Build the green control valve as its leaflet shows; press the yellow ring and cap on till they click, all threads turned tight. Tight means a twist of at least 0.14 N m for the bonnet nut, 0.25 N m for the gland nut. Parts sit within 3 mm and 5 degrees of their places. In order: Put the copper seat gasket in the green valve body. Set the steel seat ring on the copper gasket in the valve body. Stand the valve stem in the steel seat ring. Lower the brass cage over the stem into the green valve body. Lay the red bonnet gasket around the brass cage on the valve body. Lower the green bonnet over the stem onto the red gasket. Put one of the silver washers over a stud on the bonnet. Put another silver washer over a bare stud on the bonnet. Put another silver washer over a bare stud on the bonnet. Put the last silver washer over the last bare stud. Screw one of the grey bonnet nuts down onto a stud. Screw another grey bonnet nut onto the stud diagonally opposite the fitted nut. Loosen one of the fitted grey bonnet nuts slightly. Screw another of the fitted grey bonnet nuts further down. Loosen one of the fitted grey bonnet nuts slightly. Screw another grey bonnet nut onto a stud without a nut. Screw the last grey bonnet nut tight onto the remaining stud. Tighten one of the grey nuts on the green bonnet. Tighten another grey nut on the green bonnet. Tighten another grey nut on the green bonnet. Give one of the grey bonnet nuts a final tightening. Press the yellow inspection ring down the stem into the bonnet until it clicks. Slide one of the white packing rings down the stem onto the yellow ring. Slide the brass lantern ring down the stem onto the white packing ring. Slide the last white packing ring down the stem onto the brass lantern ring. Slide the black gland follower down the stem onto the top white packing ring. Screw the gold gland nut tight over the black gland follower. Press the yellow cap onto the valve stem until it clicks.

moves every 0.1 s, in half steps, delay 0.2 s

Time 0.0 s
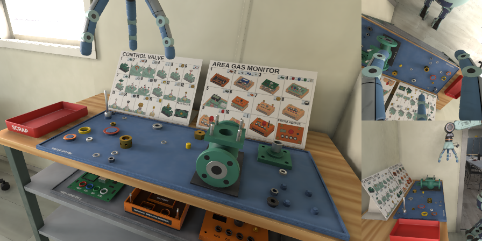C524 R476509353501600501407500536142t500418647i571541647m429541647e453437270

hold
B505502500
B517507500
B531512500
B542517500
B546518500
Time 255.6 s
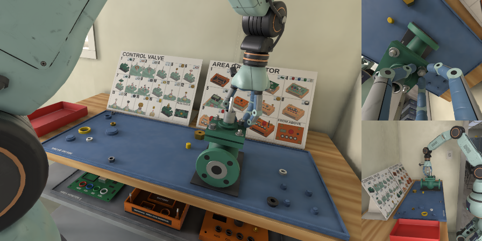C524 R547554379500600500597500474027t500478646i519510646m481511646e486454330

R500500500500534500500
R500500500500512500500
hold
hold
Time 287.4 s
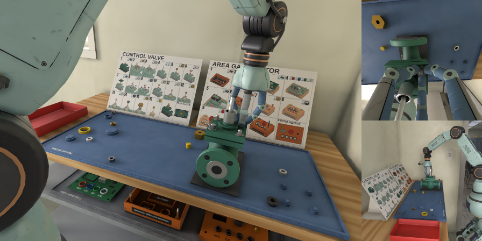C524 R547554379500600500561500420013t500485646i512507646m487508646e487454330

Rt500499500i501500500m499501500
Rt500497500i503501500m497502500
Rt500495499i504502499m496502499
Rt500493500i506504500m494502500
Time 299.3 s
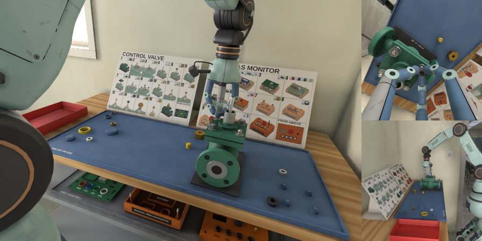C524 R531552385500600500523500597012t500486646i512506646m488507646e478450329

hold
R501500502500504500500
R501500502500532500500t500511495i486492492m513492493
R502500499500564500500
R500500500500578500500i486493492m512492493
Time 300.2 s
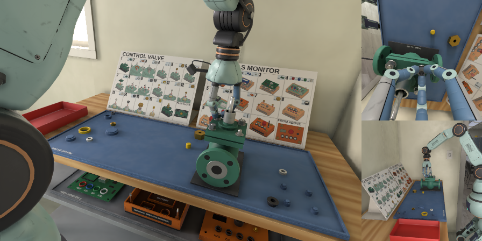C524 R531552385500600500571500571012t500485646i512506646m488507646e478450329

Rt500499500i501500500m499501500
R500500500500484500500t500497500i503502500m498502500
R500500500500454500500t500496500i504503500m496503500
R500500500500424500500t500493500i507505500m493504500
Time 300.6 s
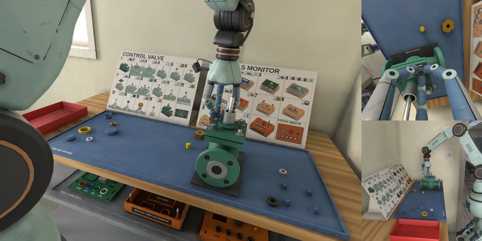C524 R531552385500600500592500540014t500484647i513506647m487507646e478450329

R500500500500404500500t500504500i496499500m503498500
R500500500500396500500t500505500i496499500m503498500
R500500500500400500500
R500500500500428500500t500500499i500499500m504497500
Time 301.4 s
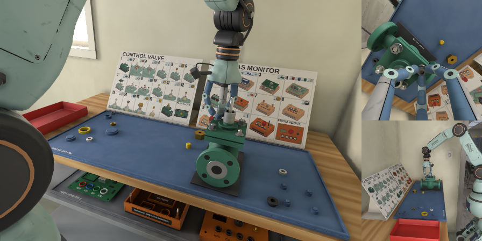C524 R531552385500600500510500599015t500484646i514508647m488507646e478450329

R500498500500602500500t500507497i491495496m508496496
R500498500500600500500t500508497i489494495m509495495
R501500502500588500500t500507497i491496496m507496496
R501500502500556500500t500502499i497499499m503499499
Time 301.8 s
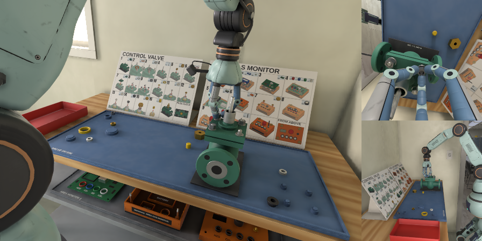C524 R531552385500600500566500575013t500485646i513507646m488507645e478450329

R500500500500522500500t500499500i502501500m499501500
R500500500500486500500t500497500i504502500m498502500
R501500502500454500500t500495500i505502500m496503500
R501500502500424500500t500494500i505503500m494504500
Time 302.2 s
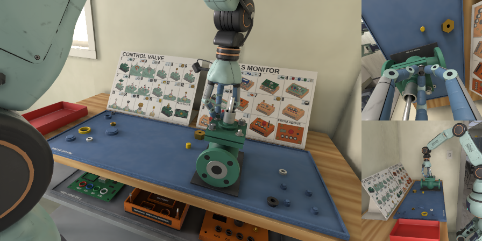C524 R531552385500600500592500540015t500484646i513508646m487507646e478450329

R500500500500404500500t500504501i497498501m502499501
R499500498500398500500t500504501i497498501m502498501
R500500500500400500500t500505500i496498500
R500500500500428500500t500500499i495497500m504497500
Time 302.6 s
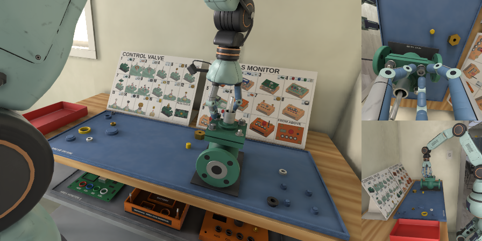C524 R531552386500600500559500581024t500480646i517510646m483510646e478450329

R500500500500466500500t500505498i494497497m505498498
R500500500500518500500t500509496i490494494m509495495
R500500500500566500500i490494494
R500500500500592500500
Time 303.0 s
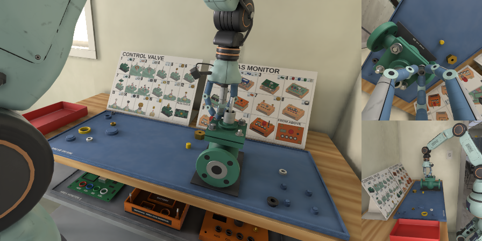C524 R531552385500600500510500600015t500484646i514508647m487507647e478450329

R500498500500602500500
R500498500500598500500t500509496i489494494m509495495
R501498502500586500500t500507497i491495495m508496496
R501498502500556500500t500502499i497498499m503499499
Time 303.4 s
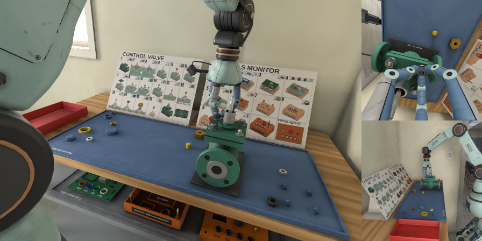C524 R531553385500600500566500575013t500485646i513507646m488507646e478450329

Rt500499500i501501500m499501500
R501500502500484500500t500497500i503502500m497502500
R500500500500454500500t500495500i505503500m496503500
R500500500500426500500t500493500i506503500m494504500
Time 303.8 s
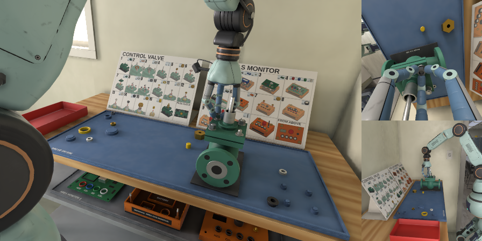C524 R531552385500600500591500541015t500484646i513508647m487507646e478450329

R500500500500406500500t500504500i496498500m503498500
R500500500500398500500t500505500i496497500m503498500
R500500500501400502500
R500500500501428502500t500499500i500499500m504498500
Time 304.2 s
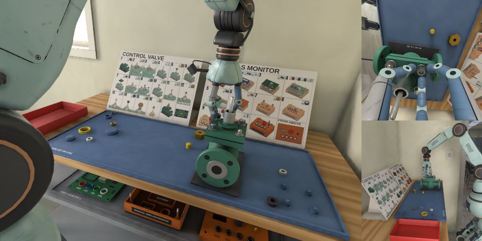C524 R531552385500600500559500581024t500479647i517510647m483510646e478450329

R500500500500460500500t500504498i495497497m504498498
R500500500500482500500t500508496i490494494m508495495
Ri490494495
Rm507496496
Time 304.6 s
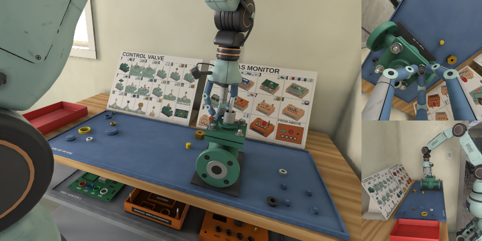C524 R531552386500600500508500600015t500483646i514508647m488507646e478451329

Rt500506498
R500500500500506500500
R500500500499538498500i491495495
R500498500499572498500t500507497i490494495m508496496
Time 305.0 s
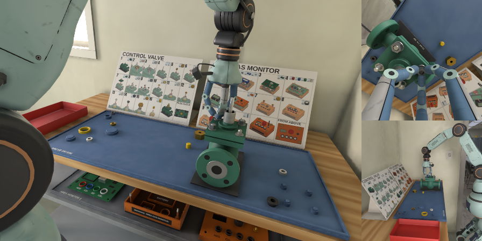C524 R531553386500600500506500600013t500485646i513507646m489506645e478451329

R500500500500592500500i489494494
R500500500500600500500t500509496i488493494m510495495
R500498500500598500500i488493493m511494494
R500498500500588500500t500507497i491495495m508496496
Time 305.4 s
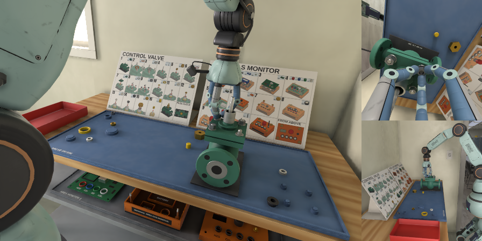C524 R531553385500600500558500581012t500485646i512507646m489506645e478451329

R500500500500556500500t500502499i497498499m503499499
R500500500500520500500t500499500i501501500m499501500
R500500500500484500500t500497500i503502500m497502500
R501500502500454500500t500495500i504502500m496502500
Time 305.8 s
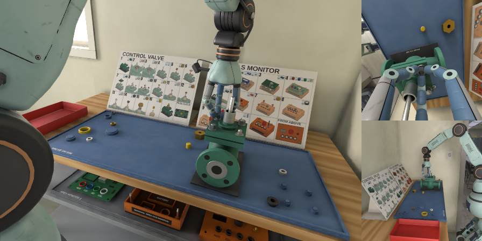C524 R531553385500600500591500541013t500484646i513507646m488507646e478450329

R501500502500426500500t500494500i506503500m494504500
R500500500500404500500t500504500i497498500m502499501
R499500498502396499500t500504500i496498500m503499501
R500500500502402499500t500504500i496498500
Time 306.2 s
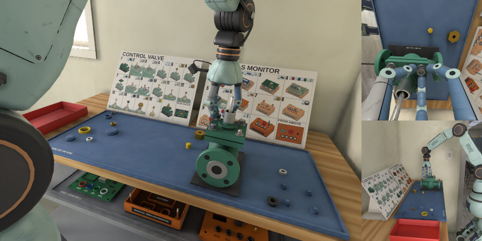C524 R531552386500600500566500575024t500479646i517510646m483510646e478451329

R500500500500430500500t500499500i500499500m504498500
R500500500498464501500t500503498i495496497m504497497
R500500500500518500500t500508497i490494495m509495495
R500500500500566500500t500510495i486492492m512493492
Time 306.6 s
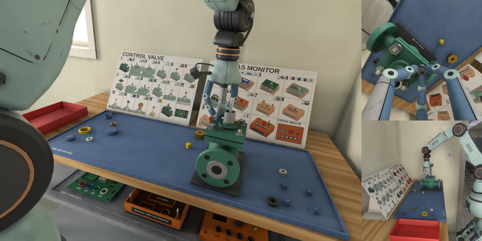C524 R531552385500600500514500599017t500483646i514509647m487508647e478450329

R500500500500592500500t500507497i489494494m509495495
R500500500500600500500t500508497i488494494m510494494
R500498500500600500500
R500498500500590500500t500506497i491495495m508495495
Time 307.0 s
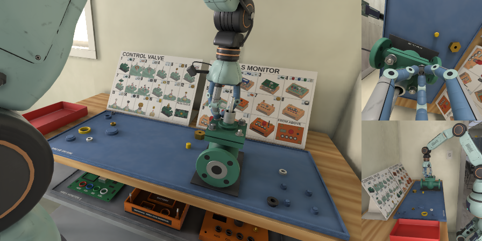C524 R531553385500600500550500587012t500485645i513507646m489506645e478451329

R500500500500558500500t500502499i497498499m503499499
Rt500499500i501500500m499501500
R501500502500484500500t500497500i503502500m498502500
R501500502500454500500t500495500i505503500m496503500
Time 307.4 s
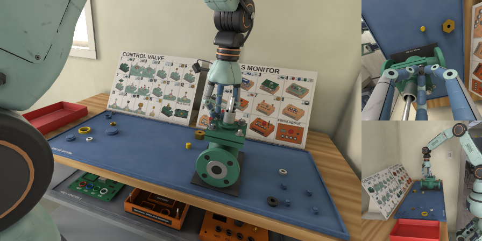C524 R531553385500600500591500542013t500484646i513507646m488506645e478450329

R500500500500426500500i504502500m497502500
R500500500500406500500t500503501i497498501m502499501
R500500500500396500500t500506501i497498501m502498501
R498500501500400500500t500504500i496498500m503498500
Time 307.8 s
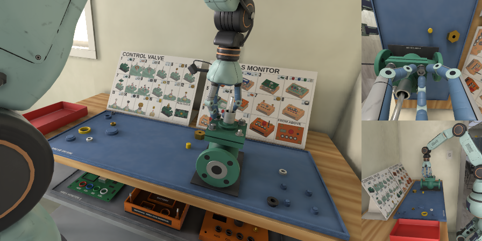C524 R531553385500600500567500574022t500479646i517510646m485509646e478450329

R500500500500428500500m501499500
R500500500500466500500t500504497i493496496m506497497
R500500500500518500500t500508496i488493493m510494494
R500500500500566500500t500506497i490494494m508495495
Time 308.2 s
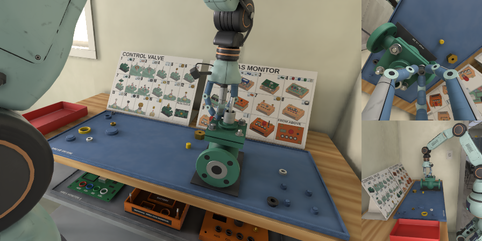C524 R531553385500600500514500599016t500483647i514508647m487507646e478450329

R500500500500592500500i491495495m507496496
R500498500500600500500t500506497i491495495m508496496
R500498500500600500500t500508496i490494494m509496495
R500498500500590500500t500506497i492495495m507496496
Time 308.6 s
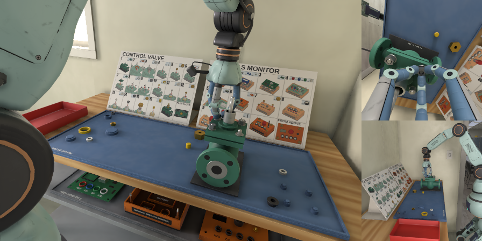C524 R531553385500600500558500582013t500484646i513507646m489506645e478451329

R500498500500556500500t500502499i497498499m503499499
R500498500500522500500t500499500i501501500m499500500
R501498502500484500500t500497500i503502500m497502500
R499500503500454500500t500495500i504503500m496502500
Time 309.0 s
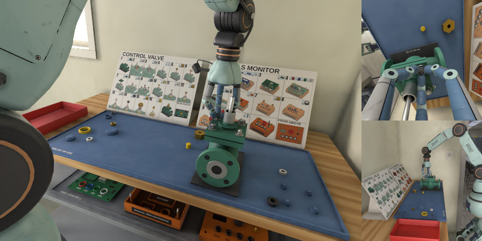C524 R531553385500600500591500541014t500484646i513507646m488506646e478450329

R498502501500426500500t500494500i505503500m494504500
R499500498500404500500t500503501i497498501m502499501
R500500500500396500500t500509501i497498501m503499501
R500500500500400500500t500507500i496498500
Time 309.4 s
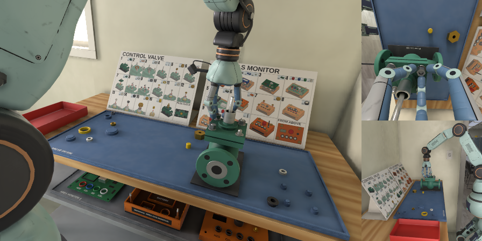C524 R531553386500600500567500574025t500478646i517510646m483509646e478451329

R500500500500428500500t500501500i497498500m502499500
R500500500500460500500t500504497i494496496m505497497
R500500500500482500500t500508496i489493494m510494495
Ri491494494m508495495
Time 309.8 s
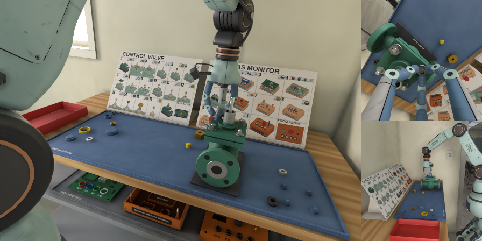C524 R531553385500600500511500599016t500484647i514508647m487508647e478450329

Ri492495496
Rt500506497m507496496
R502500499500506500500
R502500499500536500500
R500498500500570500500
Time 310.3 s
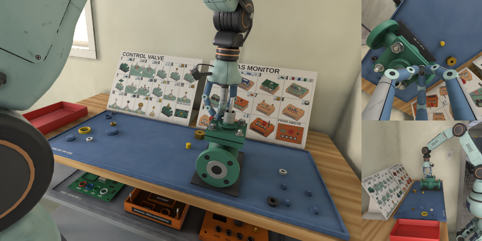C524 R531553385500600500506500600013t500485646i513508646m488506646e478450329

R500498500500592500500t500507496i490494494m508495495
R500500500500602500500t500508496i489493494m510494495
R500498500500600500500t500510496i487493493m511494494
R500498500500588500500t500507497i491495495m508495496
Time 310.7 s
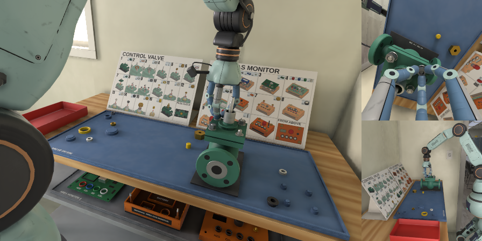C524 R531553385500600500549500587013t500485646i513507646m488507645e478450329

R500498500500556500500t500502499i497498499m503498499
Rt500499500i501501500m499501500
R501500502500484500500t500497500i503502500m497502500
R501500502500454500500t500495500i504503500m496503500
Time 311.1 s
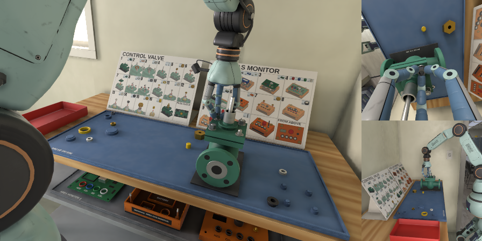C524 R531553385500600500591500542013t500485646i513507646m488507646e478450329

R500500500500426500500t500494500i506503500m494504500
R500500500500404500500t500504500i497498500m503498500
R500500500500398500500t500505500i496498500m503498500
R500500500501402502500i496498500
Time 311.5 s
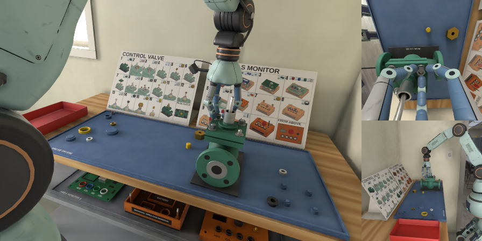C524 R531553385500600500573500568023t500479646i517510646m484509646e478451329

R500500500501428502500t500499500i500500501m504498500
R500500500500464500500t500503499i496497498m503499499
R500500500500518500500t500507497i491494495m507496496
R500500500500566500500t500510495i487492492m510494493
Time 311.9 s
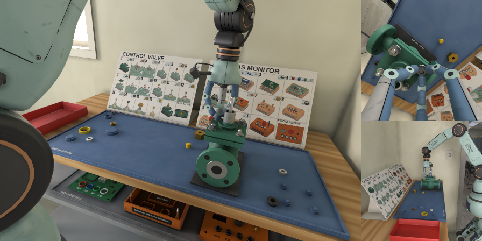C524 R531553385500600500514500599017t500483647i515509647m487507646e478451329

R500500500499592498500i488493493m510494494
R500498500499600498500t500510495i488493493m510494494
R500498500500600500500
R500498500500588500500t500507497i491495495m508496496
